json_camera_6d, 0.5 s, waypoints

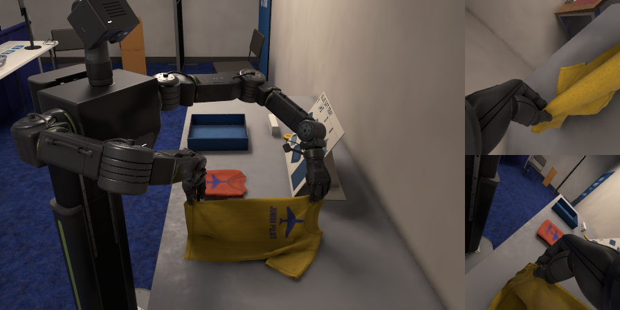R -127 136 1214, 0 89 46, -3 -46 89, 0, tips 13 31 105, 18 43 106, 3 43 105, -10 39 102, -23 40 92. L 241 130 1225, 0 89 46, -14 -46 88, 0, tips 13 -32 106, 18 -46 106, 5 -44 106, -11 -39 103, -23 -40 92. Base. Camera 808, 1 -89 -46
{"right": {"position": [-0.127, 0.136, 1.214], "rotation": [-1.000, 0.011, -0.028, -0.030, -0.456, 0.890], "gripper": 0.000, "thumb": [0.013, 0.031, 0.105], "index": [0.018, 0.043, 0.106], "middle": [0.003, 0.043, 0.105], "ring": [-0.010, 0.039, 0.102], "little": [-0.023, 0.040, 0.092]}, "left": {"position": [0.241, 0.130, 1.225], "rotation": [-0.990, 0.060, -0.125, -0.138, -0.456, 0.879], "gripper": 0.000, "thumb": [0.013, -0.032, 0.106], "index": [0.018, -0.046, 0.106], "middle": [0.005, -0.044, 0.106], "ring": [-0.011, -0.039, 0.103], "little": [-0.023, -0.040, 0.092]}, "base": [0.000, 0.000, 0.000]}

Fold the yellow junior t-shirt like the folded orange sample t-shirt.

{"right": {"position": [-0.127, 0.158, 1.284], "rotation": [-0.999, 0.013, -0.035, -0.037, -0.462, 0.886], "gripper": 0.000, "thumb": [0.018, 0.070, 0.080], "index": [0.015, 0.019, 0.092], "middle": [0.004, 0.031, 0.098], "ring": [-0.010, 0.039, 0.102], "little": [-0.023, 0.040, 0.092]}, "left": {"position": [0.240, 0.151, 1.294], "rotation": [-0.991, 0.054, -0.120, -0.131, -0.458, 0.879], "gripper": 0.000, "thumb": [0.018, -0.074, 0.079], "index": [0.015, -0.021, 0.094], "middle": [0.004, -0.031, 0.098], "ring": [-0.010, -0.039, 0.102], "little": [-0.023, -0.040, 0.092]}, "base": [0.000, 0.000, 0.000]}
